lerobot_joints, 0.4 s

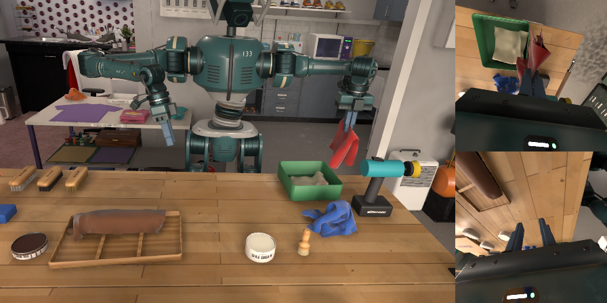R joints 90 61 -88 118 91 -73 -34, 434 -192 203, 17 27 -95, -99 1 -17, 32. L joints 109 86 -99 115 96 -99 29, 355 406 242, -1 0 -100, 1 100 0, 3. Torso joints 496. Base. Camera 1352 -60 604, -90 5 -43, 3 100 6
{"right_j1.pos": 89.5, "right_j2.pos": 60.5, "right_j3.pos": -87.7, "right_j4.pos": 117.8, "right_j5.pos": 91.0, "right_j6.pos": -73.3, "right_j7.pos": -33.7, "right_grip.pos": 29, "left_j1.pos": 108.9, "left_j2.pos": 85.7, "left_j3.pos": -98.5, "left_j4.pos": 115.5, "left_j5.pos": 95.9, "left_j6.pos": -99.4, "left_j7.pos": 29.4, "left_grip.pos": 3, "t1.pos": 496.1, "forward.pos": 0.0, "left.pos": 0.0, "turn_left.pos": 0.0}

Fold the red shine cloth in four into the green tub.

{"right_j1.pos": 89.6, "right_j2.pos": 60.6, "right_j3.pos": -87.7, "right_j4.pos": 118.1, "right_j5.pos": 90.4, "right_j6.pos": -73.7, "right_j7.pos": -33.5, "right_grip.pos": 29, "left_j1.pos": 106.9, "left_j2.pos": 90.1, "left_j3.pos": -98.9, "left_j4.pos": 113.9, "left_j5.pos": 92.0, "left_j6.pos": -98.3, "left_j7.pos": 27.9, "left_grip.pos": 5, "t1.pos": 496.1, "forward.pos": 0.0, "left.pos": -0.2, "turn_left.pos": 0.0}
